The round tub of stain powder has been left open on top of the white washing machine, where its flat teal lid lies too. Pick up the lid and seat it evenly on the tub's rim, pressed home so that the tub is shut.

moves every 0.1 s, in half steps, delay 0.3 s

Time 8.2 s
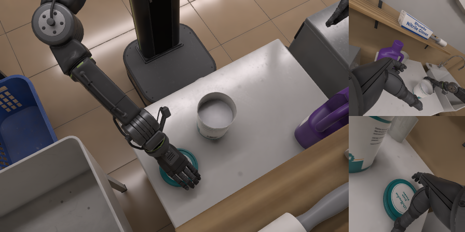C569 R504711295503600501576499435081t513469589i518610590m503610591r489611587l474605571e436643360 L584638372417539460449478583081t513510603i518411604m503411605r489410602l476412586e611656474

R499510504
R499512504
R499512504
R500512502
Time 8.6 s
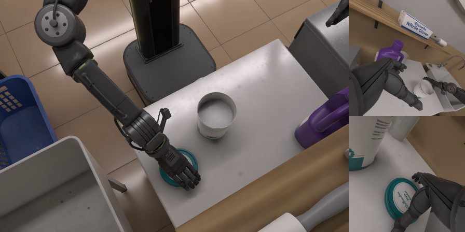C569 R504713295503600501576498435081t513469589i518610590m503610591r489611587l474605571e437644360 L584638372417539460449478583081t513510603i518411604m503411605r489410602l476412586e611656474

R500512502
R500512502
R500512502
R500498502
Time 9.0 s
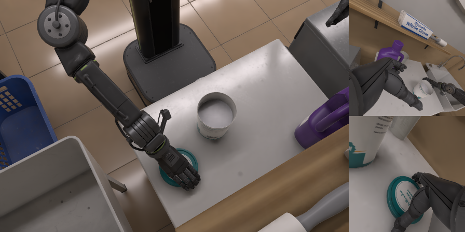C569 R504716295503600501576499435081t513469589i518610590m503610591r489611587l474605571e437645360 L584638372417539460449478583081t513510603i518411604m503411605r489410602l476412586e611656474

R500496502
hold
hold
hold
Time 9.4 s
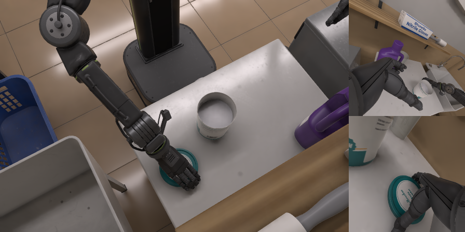C569 R504716295503600501576499435081t512468589i518610590m503611590r489611587l474605571e438646360 L584638372417539460449478583081t513510603i518411604m503411605r489410602l476412586e611656474

hold
R499492504
R500488502t500503502i500496503m500497502r500497503l501497504
R500488502t500508507i500490507m500492507r500492507l502493508
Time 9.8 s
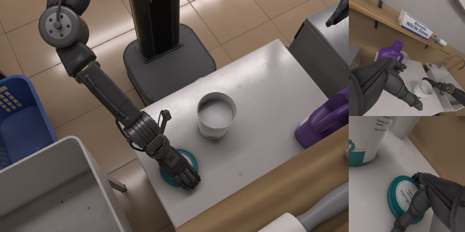C569 R504716295503600501576499435081t513469589i518610590m503610591r489611587l474605571e438646360 L584638372417539460449478583081t513510603i518411604m503411605r489410602l476412586e611656474

Rt500511509i500487510m500489509r500489509l502489510
Rt500510508i500488509m500489509r500488509l501489510
Rt500506504m500488508r500488508l500493506
R497502503t500499499i500498500m500500499r500496503l500499501
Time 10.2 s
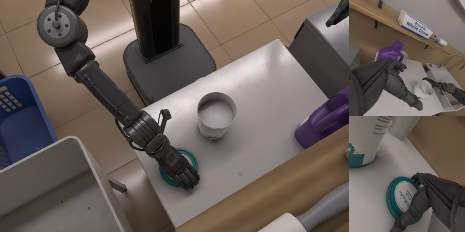C569 R504715295503600501576498435081t512475595i518602596m503604596r489604593l476598578e437645360 L584638372417539460449478583081t513510603i518411604m503411605r489410602l476412586e611656474

Rt500499498i500497500m500500498r500498501
Rr500501499
Rt500507504i500494503m500493503r500498501l500497502
Rr500499500
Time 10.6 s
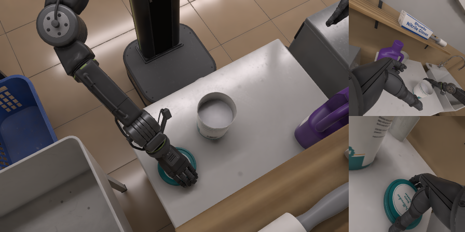C569 R504714295503600500576498435081t513476596i518599599m503601599r489597599l476592583e437645360 L584638372417539460449478583081t513510603i518411604m503411605r489410602l476412586e611656474

hold
Rt499506503r500498501
Ri499493503r501498501
Rt499506502i499492503
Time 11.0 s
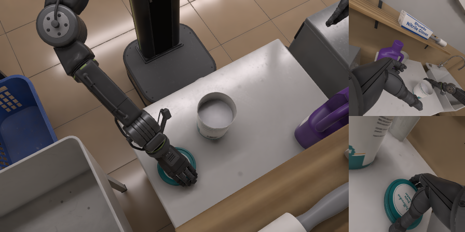C569 R504714295503600500576498436081t513479597i518598599m503600599r489597599l477588586e437645360 L584638372417539460449478583081t513510603i518411604m503411605r489410602l476412586e611656474

Rt499507502i499491504m500494502r501497501
hold
Rt498508502i499490504m500493502r500496501
hold
Rt498509503i499488504r501495502
R498496501
R498486501
R498468501
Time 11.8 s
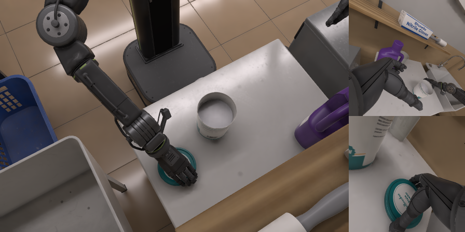C569 R504714295503600501576498436081t513481598i518599599m503600600r489597598l477588586e437645360 L584638372417539460449478583081t513510603i518411604m503411605r489410602l476412586e611656474

R499452504
R501434504
R501420504t497509503m501494502r501495502
R501406504
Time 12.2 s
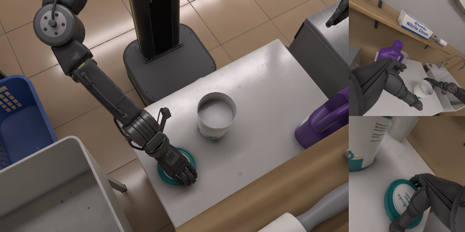C569 R504711294503600501576499435081t513481598i518598599m503599600r489597599l477588586e436644360 L584638371417539460449478583081t513510603i518411604m503411605r489410602l476412586e611656474

R503396505
R509392512e483454492
R517396523
R534416541
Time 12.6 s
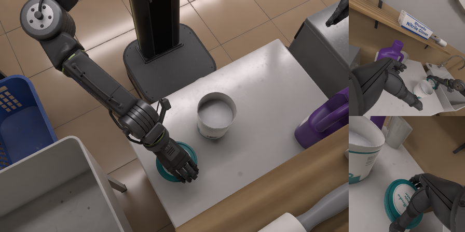C569 R504696295503600500576498435081t513481598i518598599m503599600r489597599l477588586e432639359 L584638372417539460449478583081t513510603i518411604m503411605r489410602l476412586e611656474

R545440554
R551468561
R548486556
R540496548t497509503m501495501r501494502
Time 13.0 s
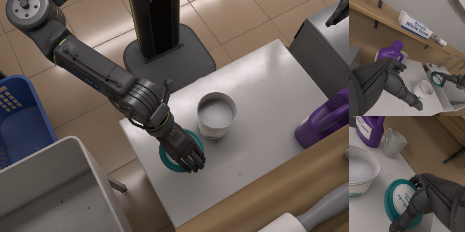C569 R510678301503600500576498435081t513480598i518598599m503599600r489597599l477588586e429630358 L584638372417539460449478583081t513510603i518411604m503411605r489410602l476412586e611656474

R530500538
R517500523
hold
R501500504
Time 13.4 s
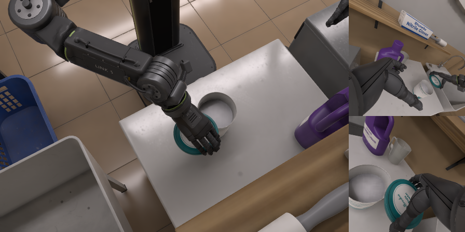C569 R517677309503600501576498435081t512480598i518597599m503599600r490597599l477588586e431631357 L584638372417539460449478583081t513510603i518411604m503411605r489410602l476412586e611656474

hold
hold
R507498512
R517498524501500502500
R531498536505500505500
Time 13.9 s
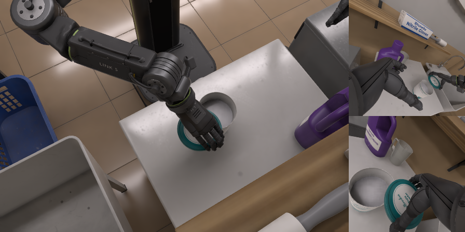C569 R518677310503600501576499435081t512480598i518597599m504599600r490597599l477588586e431631357 L584638372417539460449478583081t513510603i518411604m503411605r489410602l476412586e611656474

R539498544507500506500
R544500549508500508500e542498489
R543500551508500508500e543498490
R539502546508500508500t498508502r501493502e541498491
